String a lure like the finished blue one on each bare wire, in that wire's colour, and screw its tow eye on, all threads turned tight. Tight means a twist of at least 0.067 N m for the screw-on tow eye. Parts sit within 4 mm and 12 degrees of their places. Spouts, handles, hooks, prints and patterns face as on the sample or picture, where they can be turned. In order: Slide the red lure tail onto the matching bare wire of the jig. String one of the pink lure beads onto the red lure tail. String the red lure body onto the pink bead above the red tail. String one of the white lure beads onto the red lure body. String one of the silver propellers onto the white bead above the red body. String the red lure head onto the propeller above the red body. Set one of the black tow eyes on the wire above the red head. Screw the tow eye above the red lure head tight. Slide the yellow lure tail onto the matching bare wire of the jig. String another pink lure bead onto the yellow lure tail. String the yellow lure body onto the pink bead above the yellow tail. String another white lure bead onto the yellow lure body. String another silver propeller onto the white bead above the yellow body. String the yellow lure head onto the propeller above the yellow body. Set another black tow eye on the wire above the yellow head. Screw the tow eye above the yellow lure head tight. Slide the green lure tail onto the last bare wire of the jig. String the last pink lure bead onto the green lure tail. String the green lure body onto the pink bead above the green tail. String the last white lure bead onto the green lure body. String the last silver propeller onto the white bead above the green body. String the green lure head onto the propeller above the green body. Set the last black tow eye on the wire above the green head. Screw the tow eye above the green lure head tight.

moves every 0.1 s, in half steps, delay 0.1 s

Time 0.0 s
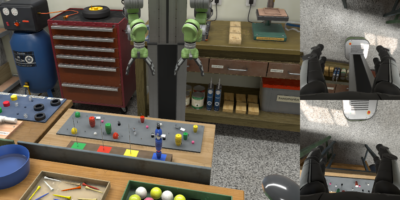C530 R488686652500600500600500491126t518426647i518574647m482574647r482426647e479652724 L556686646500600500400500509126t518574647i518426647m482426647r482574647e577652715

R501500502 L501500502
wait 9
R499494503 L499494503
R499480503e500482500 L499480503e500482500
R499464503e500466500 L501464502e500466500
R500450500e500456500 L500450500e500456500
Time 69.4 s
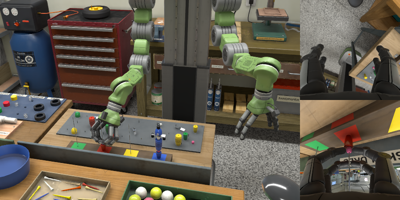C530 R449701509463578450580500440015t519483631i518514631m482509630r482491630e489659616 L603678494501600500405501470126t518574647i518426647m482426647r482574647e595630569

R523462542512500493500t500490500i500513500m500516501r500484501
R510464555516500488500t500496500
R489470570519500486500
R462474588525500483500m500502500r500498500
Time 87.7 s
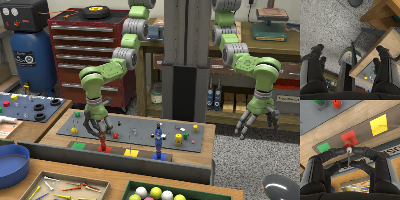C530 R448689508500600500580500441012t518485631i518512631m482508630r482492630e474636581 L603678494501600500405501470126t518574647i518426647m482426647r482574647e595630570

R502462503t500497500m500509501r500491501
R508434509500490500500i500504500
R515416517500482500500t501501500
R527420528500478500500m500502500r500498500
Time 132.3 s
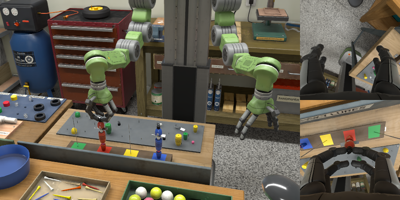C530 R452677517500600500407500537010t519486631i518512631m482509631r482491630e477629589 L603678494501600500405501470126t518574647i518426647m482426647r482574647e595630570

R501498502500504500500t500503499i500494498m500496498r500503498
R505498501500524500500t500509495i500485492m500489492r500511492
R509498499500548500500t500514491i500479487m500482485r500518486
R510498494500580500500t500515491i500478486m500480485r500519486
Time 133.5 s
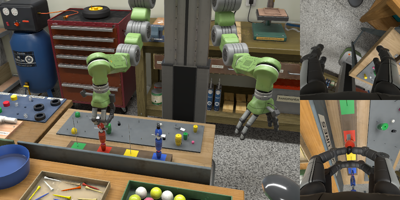C530 R455677511500600500538500592007t518488631i518511631m482505629r482494629e477633582 L603678494501600500405501470126t518574647i518426647m482426647r482574647e595630570

R483498492500618500500
R481498495498618501500
R479496501498618501500
R480498505498618501500
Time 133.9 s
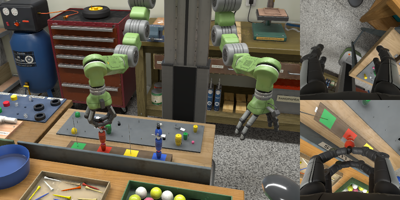C530 R452677508500600501595500533007t518488631i518511631m482505629r482494629e475632579 L603678493501600500405501470126t518574647i518426647m482426647r482574647e595630570

R479498508500618500500
R481498514500618500500
R483498518498618501500
R486498520500618500500
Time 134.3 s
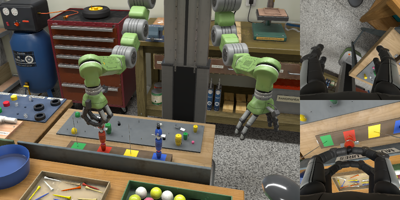C530 R448677508500600500587500451007t518488631i518511631m482505629r482494629e473633579 L603678493501600500405501470126t518574647i518426647m482426647r482574647e595630570

R490498522500618500500
R494498525500618500500
R497496525500618500500
R503498524500618500500
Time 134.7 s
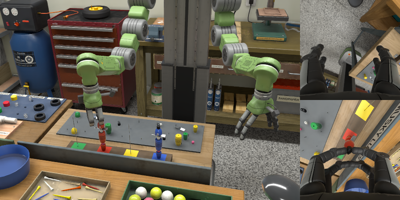C530 R446677511500600500521500402007t518488631i518511631m482505629r482494629e472636581 L603678494501600500405501470126t518574647i518426647m482426647r482574647e595630570

R507498524500618500500
R511496522502618499500
R514496519502610499500
R510496513500570500500
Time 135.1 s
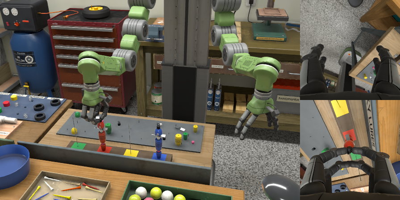C530 R446677515500600500441500419007t518488631i518511631m482505629r482494629e473639584 L603678494501600500405501470126t518574647i518426647m482426647r482574647e595630570

R505498509500528500500
hold
hold
Rt500511493i499482489m500485491r500515491
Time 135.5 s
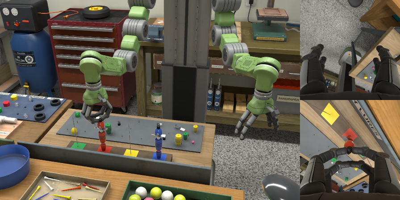C530 R447677516499600500418500442007t518488631i518511631m482505629r482494629e474640585 L603678494501600500405501470126t518574647i518426647m482426647r482574647e595630570

Rt500504498i500493497m500494497r500506497
Rt500499500i500500501m500501500r500499500
R502498503500494500500t500499500i500501500
R498498501500476500500t500498499i500502499m500502499r500498499
R496498498500450500500t500498499i500502499m500502499r500498499
R493498492500420500500t500495499i500505499m500507500r500493500
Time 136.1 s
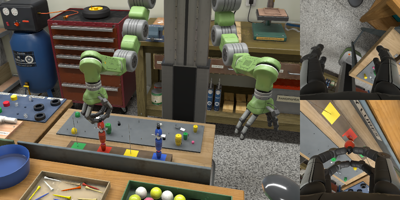C530 R447677516500600500422500437011t518487631i518513632m482507630r482493629e474640584 L603678494501600500405501470126t518574647i518426647m482426647r482574647e595630570

R491498489500396500500t500497500m500508501r500493501
R493496485500384500500t500499500m500507501r500494501
R498496485500382500500i500501500r500496501
R502496485500382500500i500499500r500498501
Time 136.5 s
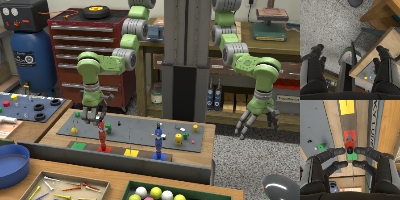C530 R446677513500600500479500402019t518483630i518517631m482514630r482486629e473637582 L603678494501600500405501470126t518574647i518426647m482426647r482574647e595630570

R505498485500382500500
R508498486500384500500
R512498488500382500500
R516498492499382498500
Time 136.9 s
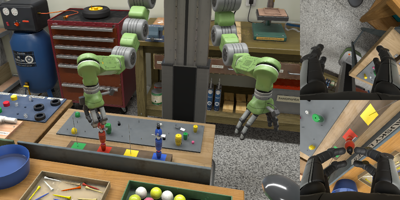C530 R447677510500600501559501419017t518483630i518517631m482516630r482484630e473634580 L603678494501600500405501470126t518574647i518426647m482426647r482574647e595630570

R519498496499382498500
R518498499500382500500
R517496501498382501500
R519498507498382501500
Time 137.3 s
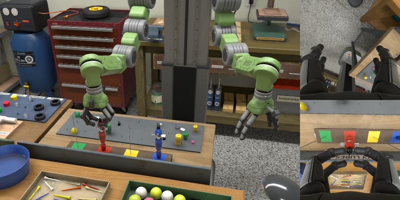C530 R450677508500600500600500491017t518484630i518517631m482516630r482484630e474632579 L603678494501600500405501470126t518574647i518426647m482426647r482574647e595630570

R518498510500382500500
R516498514500384500500
R512498516500382500500
R510500520500382500500
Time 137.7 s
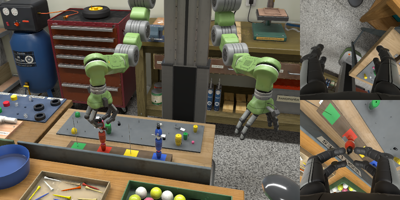C530 R454677509500600500573500568017t518484630i518517631m482516630r482484630e476632581 L603678494501600500405501470126t518574647i518426647m482426647r482574647e595630570

R508498521500382500500
R504498521500382500500
R499498522500382500500
R494500520500382500500
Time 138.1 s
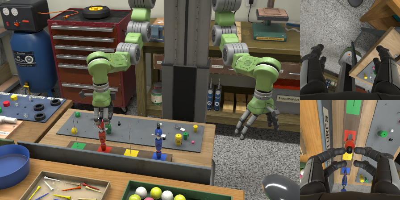C530 R455677513500600500498500600017t518484630i518517631m482516630r482484630e478632585 L603678494501600500405501470126t518574647i518426647m482426647r482574647e595630570

R491500520500382500500
R487500517500382500500
R486498516500390500500e494492506
R489498509500430500500
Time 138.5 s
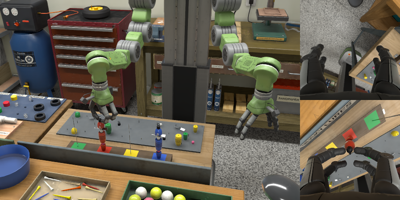C530 R454677516500600500424500565017t518484630i518517631m482516630r482484630e478630588 L603678494501600500405501470126t518574647i518426647m482426647r482574647e595630570

R496498505500472500500
hold
hold
hold
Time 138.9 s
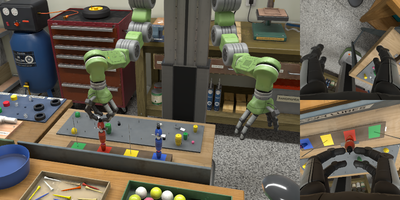C530 R452677517500600500407500538017t518484630i518517631m482516630r482484630e477629589 L603678494501600500405501470126t518574647i518426647m482426647r482574647e595630570

R499500503t500505500i500495500m500496500r500505500
hold
Rt500505500i500495500m500496500
Rt500499500i500495500m500496500r500505500
Ri500500499m500496501r500505501
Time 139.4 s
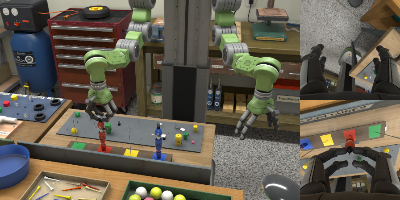C530 R452677517500600500408500538010t518487631i518513631m482512630r482488630e477629589 L603678494501600500405501470126t518574647i518426647m482426647r482574647e595630570

Ri500500499m500496500r500505500
Rm500495500r500505500
R501498502500504500500t500501500i500499500m500499500r500501500
R505498501500526500500t500506497i500491496m500492495r500508495
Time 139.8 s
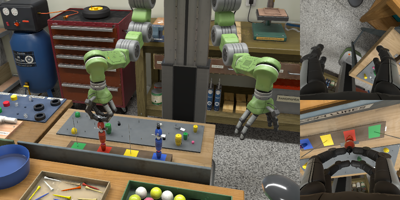C530 R452677517500600500408500538011t518486631i518513630m482508631r482493631e477629589 L603678494501600500405501470126t518574647i518426647m482426647r482574647e595630570

R509498499500550500500t500511493i500484490m500486489r500515488
R510498497500564500500t500511493i500483489m500485489r500515488
R509496495500566500500t500511493i500483489m500484489r500516488
R508496493500566500500t501512493i500481488m500483489r500517488
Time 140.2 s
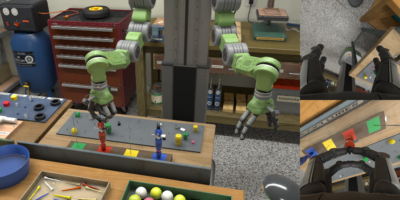C530 R454677516500600500423500563007t518488629i518511630m482506629r482495629e477631588 L603678494501600500405501470126t518574647i518426647m482426647r482574647e595630570

R506496494500566500500i500481487m500483488r500518487
R505496492500566500500t501514492i500479486m500481487r500520486
R502496492498564501500
R502498492498566501500
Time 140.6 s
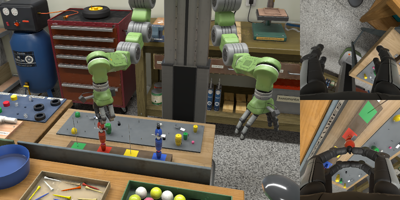C530 R455677515500600501460500592007t519488630i518511630m482506628r482495629e478632586 L603678494501600500405501470126t518574647i518426647m482426647r482574647e595630570

R499498491500566500500
R498498492500566500500
R495498491500566500500
R493498492500566500500
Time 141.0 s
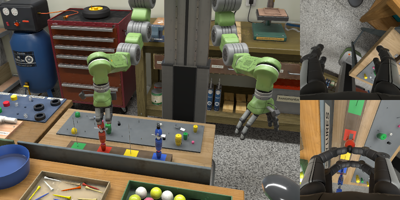C530 R456677512500600500505500600007t519488630i518511630m482506629r482496629e478632584 L603678494501600500405501470126t518574647i518426647m482426647r482574647e595630570

R492498495500562500500
R493498500498540501500
hold
R492498507
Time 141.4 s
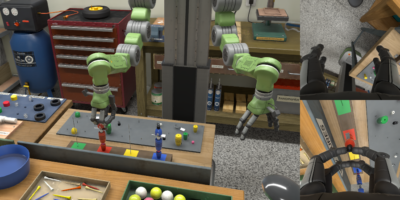C530 R456677510500600500544500590007t519488631i518511630m482506629r482496629e477632582 L603678493501600500405501470126t518574647i518426647m482426647r482574647e595630570

hold
R492500507500502500500t499511493i501483490m500485491r500515490
Rt500504498i500494497m500494497r500506497
Rt500499500i500501500m500500501r500500501
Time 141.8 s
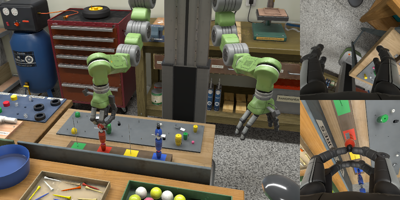C530 R456677510500600500545500589007t518488631i518511631m482506629r482496629e477633582 L603678494501600500405501470126t518574647i518426647m482426647r482574647e595630570

Rt500498500m500501500r500499500
Rt500498500i500503500m500502499r500498499
Rt500498500i500503500m500502499r500498499
R498496504t500495500i500506500m500507500r500493500
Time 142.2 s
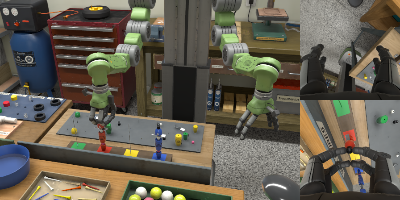C530 R455677510500600500546500589011t519486631i518513631m482508629r482494630e477633582 L603678494501600500405501470126t518574647i518426647m482426647r482574647e595630570

R500480504t500489500i500510500m500512501r500486501
R503460505t500488500i500512500m500515501r500483501
R511442510500504500500t500493500i500508500m500512501
R521436515500510500500r500492500
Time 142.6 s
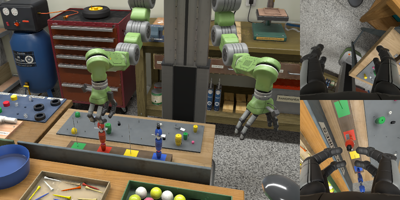C530 R455672511500600500546500589033t519474631i518523631m482521630r482480631e477631582 L603678494501600500405501470126t518574647i518426647m482426647r482574647e595630570

R531452524500512500500
R545478531502512499500t500501499
R569508537502514499500
R588530538502516499500
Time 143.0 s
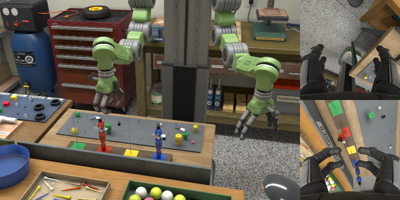C530 R463664515500600500553501585035t519474631i518525631m482525631r482475631e480628585 L603678494501600500405501470126t518574647i518426647m482426647r482574647e595630570

R604546540502520499500
R613552539500522500500
R615556540500524500500
R617558539501524497500
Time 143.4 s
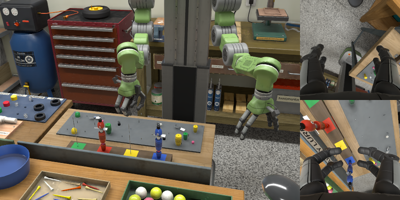C530 R484673523499600499565501576035t519474630i518525631m482525631r482475631e490637594 L603678494501600500405501470126t518574647i518426647m482426647r482574647e595630570

R616558537501524497500
R616560537501524497500
R613560537502524499500
R613558537501522497500
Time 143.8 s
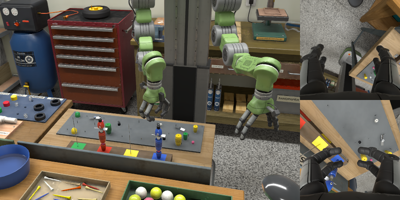C530 R509686531500600500577500563035t519474630i518525631m482525631r482474631e499649602 L603678494501600500405501470126t518574647i518426647m482426647r482574647e595630569

R615558535499522498500
R615558535499524498500
R612556538499524498500
R606554536499524498500
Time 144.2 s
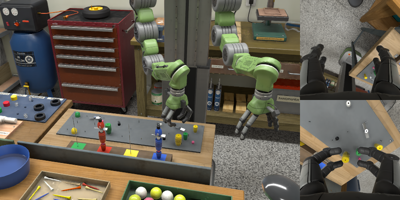C530 R533698538499600500587501550035t519475630i518525631m482525631r482474631e506656607 L603678494501600500405501470126t518574647i518426647m482426647r482574647e595630569

R595548534499520498500
R579540527499518498500
R559528520501512497500
R539518514501508497500
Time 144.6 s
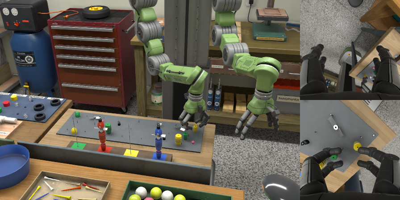C530 R552708544499600500593501537035t519475630i518525631m482525631r482474631e512657610 L603678494501600500405501470126t518574647i518426647m482426647r482574647e595630569

R521508508
R511506507
hold
hold
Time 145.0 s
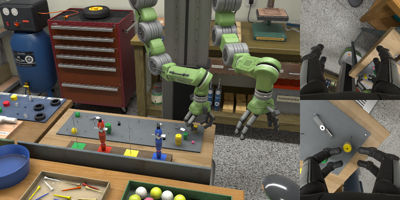C530 R556710546500600500594500535035t519475630i518525631m482525631r482474631e514657610 L603678494501600500405501470126t518574647i518426647m482426647r482574647e595630569

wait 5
R497498502
hold
hold
hold
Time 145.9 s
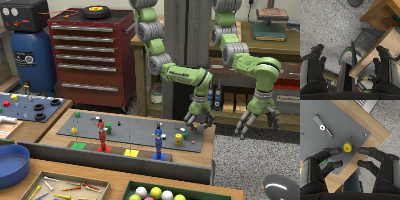C530 R556710545500600500594500535035t519475630i518525631m482525631r482474631e514657610 L603678494501600500405501470126t518574647i518426647m482426647r482574647e595630569

R497502502500490500500
R497508502500480500500
R495516503500478500500
R496520505499482498500
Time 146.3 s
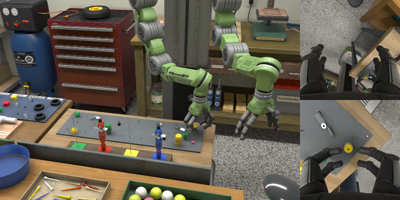C530 R556711545500600500590500544035t519475630i518525631m482525631r482474631e514657610 L603678494501600500405501470126t518574647i518426647m482426647r482574647e595630569

R498514504
hold
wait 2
R499500503t500506500i500494500m500494500r500506500
R499502503t500512500i500489500m500489500r500511500
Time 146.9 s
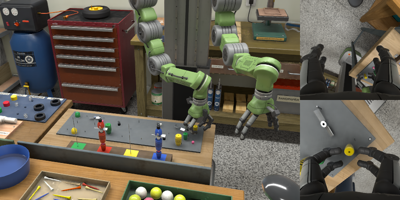C530 R556714546501600500587499549035t519475630i518525631m482525631r482474631e513657610 L603678494501600500405501470126t518574647i518426647m482426647r482574647e595630569

Ri500488500m500488500r500512500
Rt500508500i500495500m500495500r500505500
Rt500494500i500500499m500495500r500505500
Rt500496498i500495497m500498498r500502498
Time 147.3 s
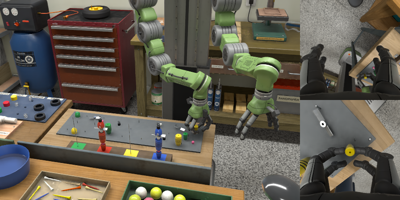C530 R556714546501600500587499549017t519484631i518517632m482515631r482485631e513657610 L603678494501600500405501470126t518574647i518426647m482426647r482574647e595630569

R497500502t500499497i500491495m500494496r500506496
Rt500507497i500487495m500491495r500509495
hold
R498496501i500491497
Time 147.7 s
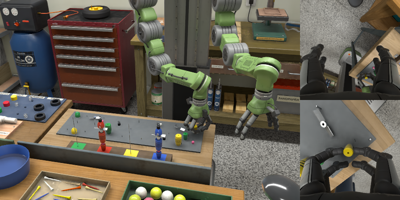C530 R555715546501600500587499549016t519481629i518513629m482510627r482490627e513657611 L603678494501600500405501470126t518574647i518426647m482426647r482574647e595630569

R496482500t500507497i500490496
R488466496m500497500r500503500
R470448485500508500500
R451434473501518502500
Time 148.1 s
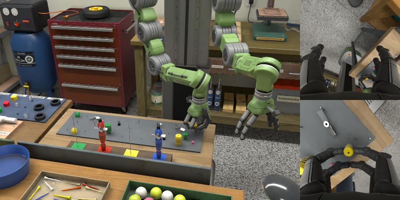C530 R555711545501600500587499549015t519482630i518513630m482506627r482493627e513657610 L603678494501600500405501470126t518574647i518426647m482426647r482574647e595630569

R431422460501524502500
R415420453500528500500
R409422450500532500500
R406426449501532502500
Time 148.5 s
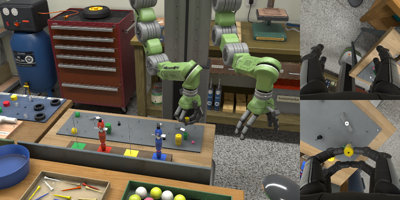C530 R542696537501600500594499535015t519482630i518513630m482506628r482494628e510655605 L603678494501600500405501470126t518574647i518426647m482426647r482574647e595630569

R404428446501532502500
R402428447501530502500
R401430448499530503500
R399434449498532501500
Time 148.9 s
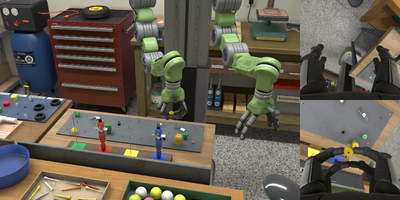C530 R522682526501600500599499513015t519482630i518513630m482506628r482494628e505647596 L603678494501600500405501470126t518574647i518426647m482426647r482574647e595630569

R397436446498532501500
R399442445500530500500
R397454446500530500500
R401468448498528501500
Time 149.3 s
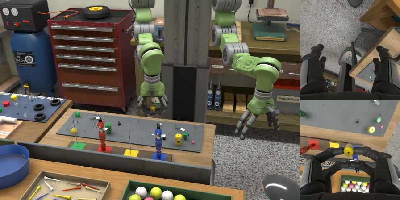C530 R502669514501600500600500490015t519482630i518513630m482506628r482494628e498634586 L603678494501600500405501470126t518574647i518426647m482426647r482574647e595630570

R411486453499524503500
R425500461498520501500
R445510475498514501500
R466514486498508501500
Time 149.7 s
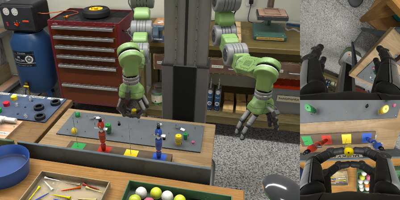C530 R483666503501600501596500473015t519482630i518513630m482506628r482494628e489629576 L603678494501600500405501470126t518574647i518426647m482426647r482574647e595630570

R485512495
R496508500
R499504503
Re502470511
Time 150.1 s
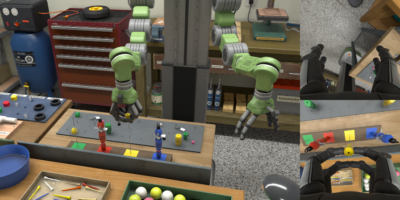C530 R478668501500600501595500469015t519482630i518513630m482506628r482494628e487629574 L603678494501600500405501470126t518574647i518426647m482426647r482574647e595630570

Re503468510
Re503468510
Re503468510
Re503466510
Re501452513
Re501452513
R500498504
R501498506
hold
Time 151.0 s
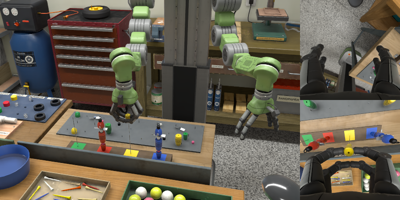C530 R479669501500600500595500469015t519482630i518513630m482506628r482494628e487629574 L603678494501600500405501470126t518574647i518426647m482426647r482574647e595630570

hold
hold
R500500504
R501504506
R501512506
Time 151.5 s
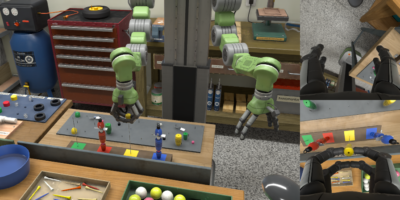C530 R479669501500600500595500469015t519482630i518513630m482506628r482494628e487630574 L603678494501600500405501470126t518574647i518426647m482426647r482574647e595630570

R500520504
R499530503
R498536504498500501500
R498534504490500503500
